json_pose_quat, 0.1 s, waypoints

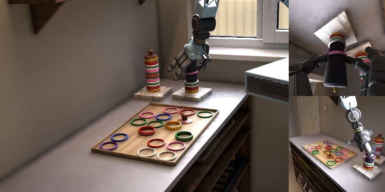R 693 4 139, 47 -13 -88, 27 96 0, 51, tips 0 -39 163, 30 95 176, 0 36 166, -30 102 173. Camera -699 1263 671, 78 -54 -33, -59 -80 -8
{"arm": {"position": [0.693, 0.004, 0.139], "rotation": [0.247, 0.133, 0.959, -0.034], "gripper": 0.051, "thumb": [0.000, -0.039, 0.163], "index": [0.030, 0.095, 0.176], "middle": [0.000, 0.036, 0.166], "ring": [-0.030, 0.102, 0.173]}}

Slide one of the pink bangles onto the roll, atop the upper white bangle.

{"arm": {"position": [0.693, 0.003, 0.116], "rotation": [0.319, 0.131, 0.938, -0.044], "gripper": 0.037, "thumb": [0.000, -0.031, 0.160], "middle": [0.000, 0.024, 0.162], "ring": [-0.030, 0.102, 0.174]}}
